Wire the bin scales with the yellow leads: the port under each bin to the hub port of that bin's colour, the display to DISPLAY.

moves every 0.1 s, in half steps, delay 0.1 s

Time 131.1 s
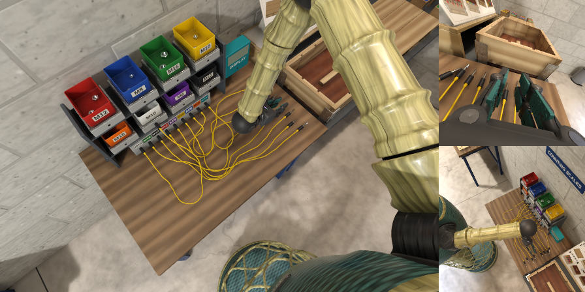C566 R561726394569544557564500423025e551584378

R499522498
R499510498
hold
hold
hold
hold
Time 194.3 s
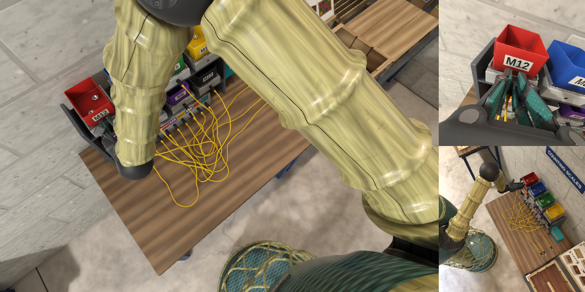C566 R415672344443545568577501564013e494535312

R500498500
hold
hold
hold
R502500499500500500510
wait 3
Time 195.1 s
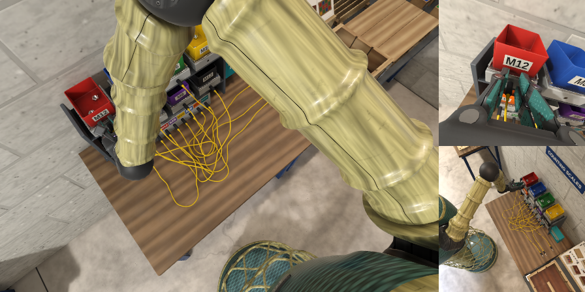C566 R416671343443545568577501564023e494535312

R499498498
R504492495
R509486491
R515476490502502499500
R523470494502506499500
R538470502500510500500
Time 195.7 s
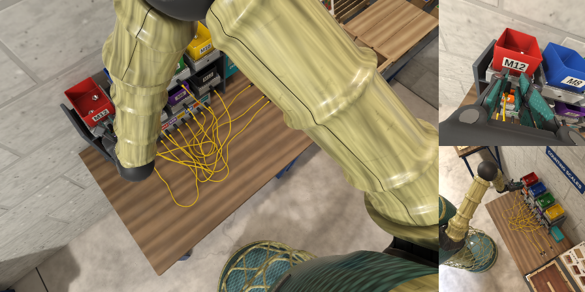C566 R418668342444545569578500563023e495532310

R554474518500516500500
R572480535500524500500
R580488546501530502500
R586492552501534502500
R589494557500536500500
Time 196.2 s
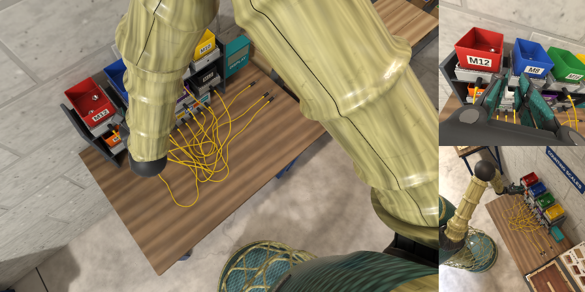C566 R436662350458544579589501546023e501525310

R591494558500536500500
R593494559502536499500e526492526
R593496559500536497500
R591498558500536500500
R591498558500536500500
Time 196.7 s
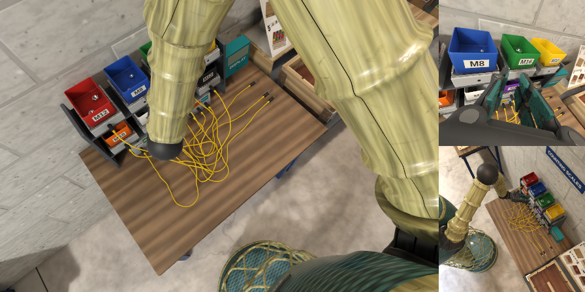C566 R461661365486545588599500515023e508522316

R591498555502536499500
R592498557502538499500
R591500558500536500500
R591500558500536500500
R592500557500536500500
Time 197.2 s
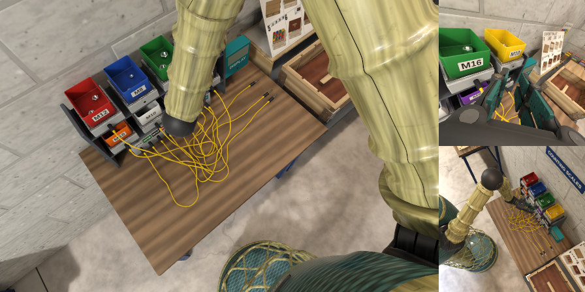C566 R486661380516545588598501482023e515522325

R590500554500536500500
R591498555502536499500
R589500557502536499500
R587504556500534500500
R583516551500530500500
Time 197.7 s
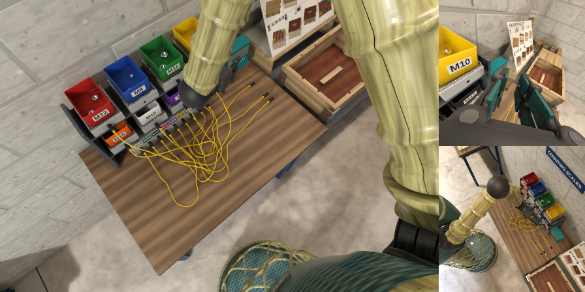C566 R511661396544545578587501451023e525523335

R581528548500526500500
R574544545499522498500
R569558542500518500500
R565566540502514499500
R562568539502514499500
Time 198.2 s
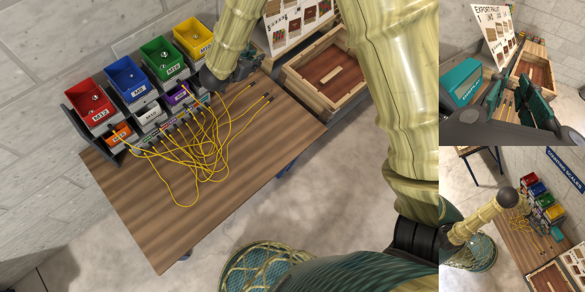C566 R532673408560545567574500433023e533532348

R557570535500512500500
R551572530500510500500
R537574521500508500500
R524574513
R511574505
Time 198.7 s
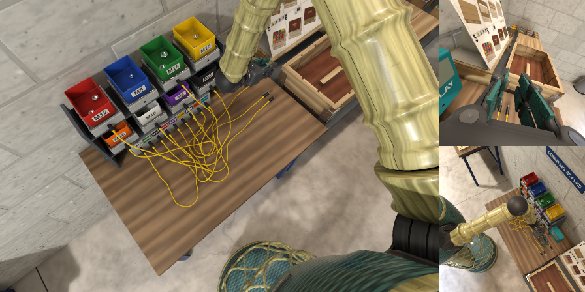C566 R546693417567544560567500426023e533550360

R504576499498500501500
R500576500
R499578498
R499578498501500502500
R499574498
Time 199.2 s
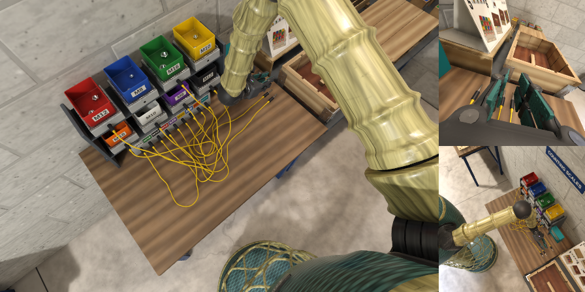C566 R547714417567544560567500426023e529569365

R500566497
R500554497
R499536498
R499522498
R499510498
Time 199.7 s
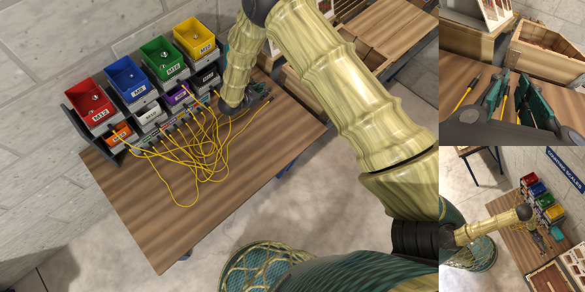C566 R547729417567544560567500425023e526585367

hold
hold
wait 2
R504504502
R509512509
R514522512500502500500
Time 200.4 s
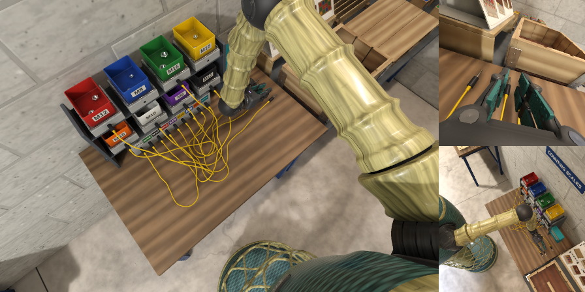C566 R547731418567544560567500426023e526587368

R515526514
R510526510
R502522503
R500516500
R500510497
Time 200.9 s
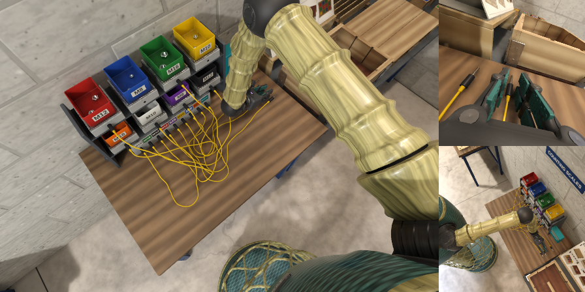C566 R550737420567544559566500425023e527593369

R499504498
hold
hold
R500500500500500500477
hold
hold
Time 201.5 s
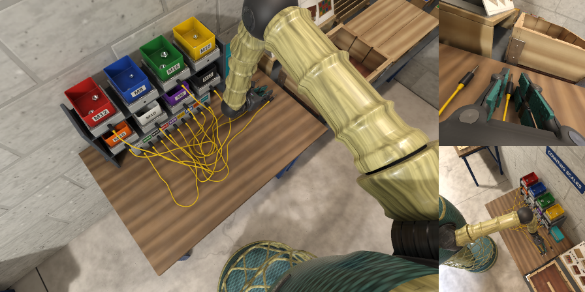C566 R550738420567544559566500425020e527595369

hold
hold
hold
R500496500
R500488500
R499472498
